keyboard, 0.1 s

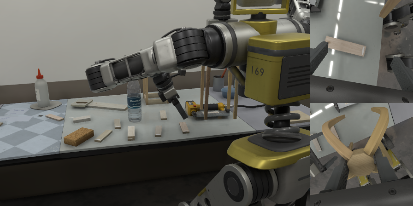R 255 206 1213, 0 100 0, 100 0 0, 43. L 99 441 1172, 50 87 6, 11 0 -99, 110. Base. Camera 539, -1 33 94, 100 2 0

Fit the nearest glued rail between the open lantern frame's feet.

R> x9 B 3 -1 -0.4
